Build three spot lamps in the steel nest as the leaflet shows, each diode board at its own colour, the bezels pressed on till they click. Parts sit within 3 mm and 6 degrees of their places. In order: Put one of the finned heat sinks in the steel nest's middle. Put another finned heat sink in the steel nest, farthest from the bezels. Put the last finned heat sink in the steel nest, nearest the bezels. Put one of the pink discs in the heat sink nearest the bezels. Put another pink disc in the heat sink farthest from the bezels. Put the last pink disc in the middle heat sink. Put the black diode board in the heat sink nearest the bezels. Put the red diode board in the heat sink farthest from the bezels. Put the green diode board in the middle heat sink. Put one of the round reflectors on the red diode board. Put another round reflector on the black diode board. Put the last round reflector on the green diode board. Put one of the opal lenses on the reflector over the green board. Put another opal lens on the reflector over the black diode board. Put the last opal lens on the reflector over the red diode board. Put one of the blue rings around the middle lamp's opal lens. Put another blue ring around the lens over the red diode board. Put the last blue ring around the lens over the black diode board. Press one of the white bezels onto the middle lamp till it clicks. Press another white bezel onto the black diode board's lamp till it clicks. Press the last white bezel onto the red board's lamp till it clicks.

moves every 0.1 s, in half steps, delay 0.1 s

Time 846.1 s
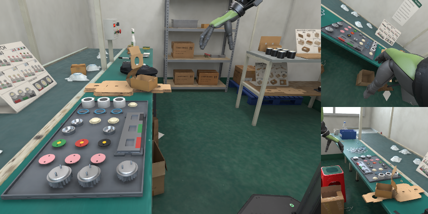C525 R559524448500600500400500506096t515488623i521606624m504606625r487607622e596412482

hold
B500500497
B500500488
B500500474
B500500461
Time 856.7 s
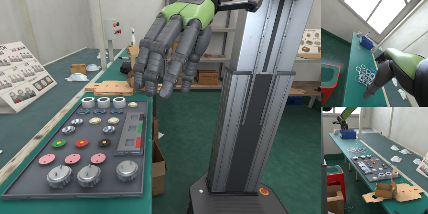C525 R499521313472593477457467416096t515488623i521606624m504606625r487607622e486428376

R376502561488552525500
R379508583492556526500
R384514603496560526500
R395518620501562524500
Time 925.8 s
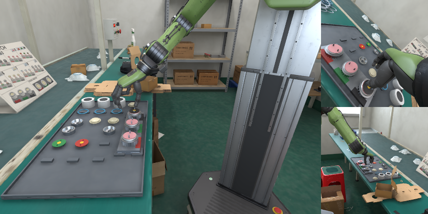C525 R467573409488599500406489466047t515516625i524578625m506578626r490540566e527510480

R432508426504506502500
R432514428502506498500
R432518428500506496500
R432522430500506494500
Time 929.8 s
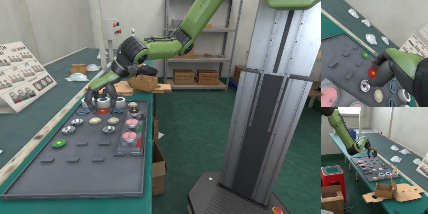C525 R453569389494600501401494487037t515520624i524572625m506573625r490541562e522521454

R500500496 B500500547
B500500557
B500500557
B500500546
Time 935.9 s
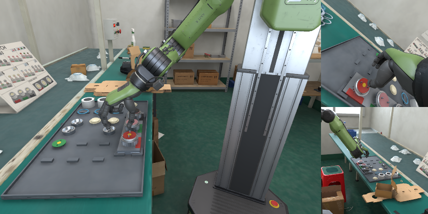C525 R464573374490599503401490489047t515516625i524578625m506578625r490540566e511528447

R398508502502520504500
R400514502502520502500
R400518502500520500500
R400522504498520498500
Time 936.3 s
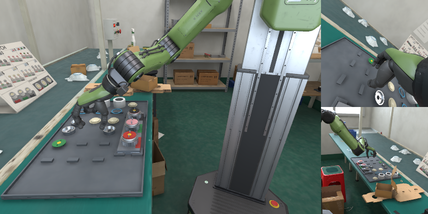C525 R443576374489599506401489504047t515516625i524578625m506578625r490540566e506527436

R402528504496520496500
R408532504494518494500
R428532506494514494500
R452528505494510496500
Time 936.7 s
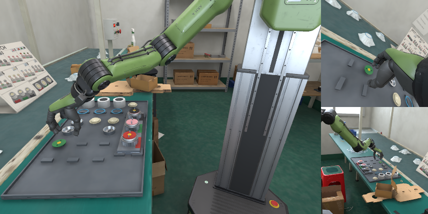C525 R423582374494600504402493518047t515516625i524578625m506578625r490540566e501523419

R478518505
R494506504
hold
hold
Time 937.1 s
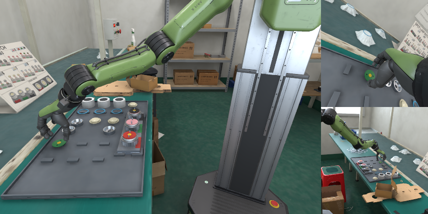C525 R418586375496600502402496521047t515516625i524578625m506578625r490540566e500522416

R500512500498500500500
R500522500498500498500
R502526500498500498500
R500522500498500498500t500504500i500496500m500495500
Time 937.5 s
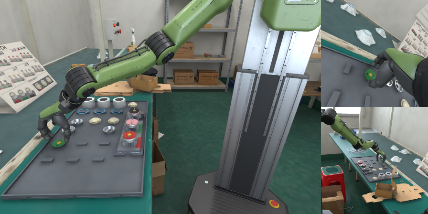C525 R418589375497600501402497521047t515516625i524578625m506578625r490540566e500522415

R500514500t500505500i500495500
R500508500t500505500m500495500
R500504502t500505500i500495500m500495500
R500502502500500500500t500499500i500496500m500499500
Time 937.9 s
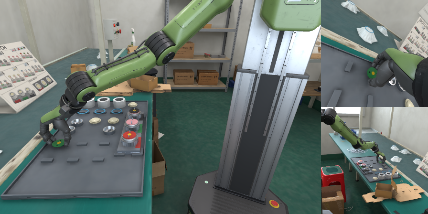C525 R418591375498600500402498521038t515520625i524573625m506573626r490540566e500522413

R500500500t500501499i499500500m500499499
Rt500505499i499500500m500498499r500500499
Rr500500497
Ri500499500
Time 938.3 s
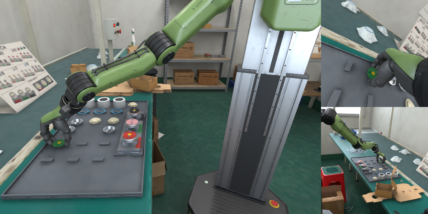C525 R418592375498600500402498521038t515520624i523573625m506573625r490540565e500522413

hold
Rr500501498
hold
hold
R516476505502500504500
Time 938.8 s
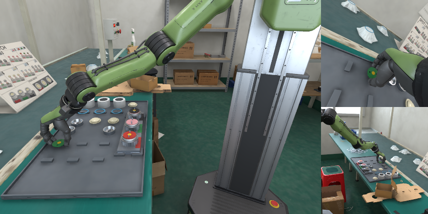C525 R418592375498600500402498521037t515520624i523573625m506573625r490541562e500522413

R533454510506500508500
R557448519508500508500
R579456527506500508500
R590464531504502508500
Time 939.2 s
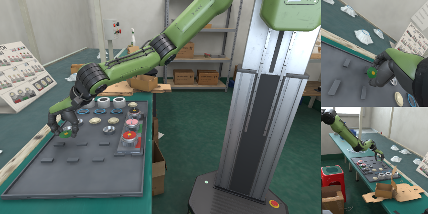C525 R429582379491600504403490521037t515520624i524573626m506573625r490541562e504525430

R596470532502502506500
R596474532502500504500
R598480534500500502500
R598484534
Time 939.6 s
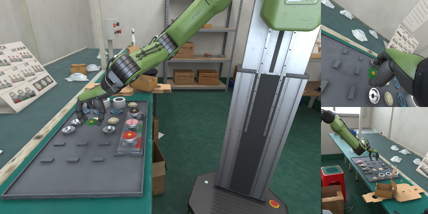C525 R449576387487599505403486521037t515520624i524573626m506573625r490541562e507524448

R598488534498502498500
R598498534496502494500
R596506534496502492500
R574520529497500490500
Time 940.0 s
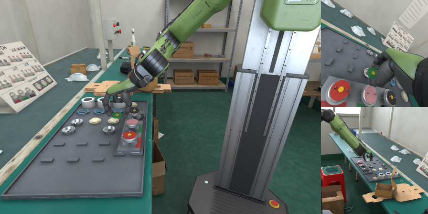C525 R469574394489599503403489522037t515520624i524573626m506573625r490541562e511521461

R549532517497500490500
R526526508
R510512501500500496500
hold
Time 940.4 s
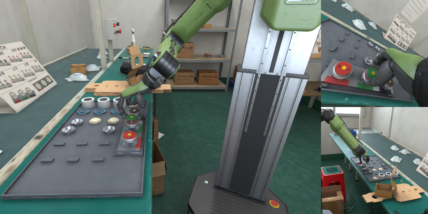C525 R476578397494600501403494522037t515520624i524573626m506573625r490541562e514521464

hold
R500502500498502500500
R500506500
R500510500498502498500
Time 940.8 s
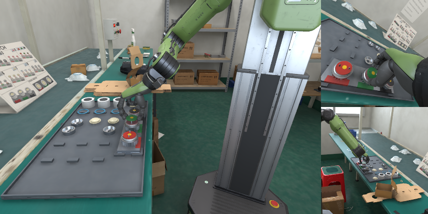C525 R476579397494600501403494523037t515520624i524573626m506573625r490541562e515522464

R500512500
R500510500
R500510500t500503500
Rt500501500i500499500m500499500
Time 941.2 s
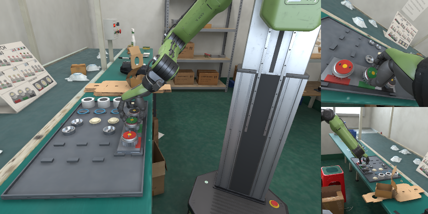C525 R476581397495600500403495524037t515520624i524573626m506573625r490541562e516523464

R500502500500500500500t500499500i500501500m500501500
Rt500498500i500503500m500502500
Rt500497500i500504500m500504500
Rt500496500i500505500m500504500
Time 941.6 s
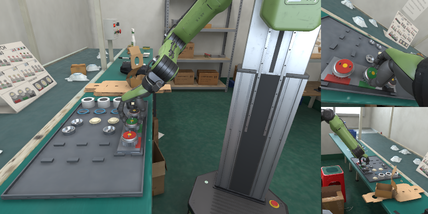C525 R476582397495600500403496524042t515518625i524575626m506575626r490541562e516523464

Rm500504500r500500502
Rm500502500r500499503
Rr500499503
Rr500499502
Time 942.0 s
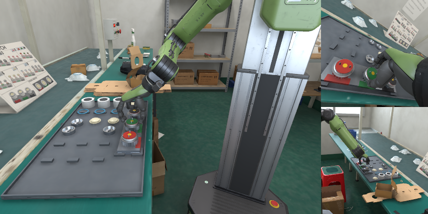C525 R476582397495600500403496524048t515515624i524579626m506579626r490540565e516523464

Rr500500502
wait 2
R492476502502504506500
R478452503503510510500
R457452507505520514500
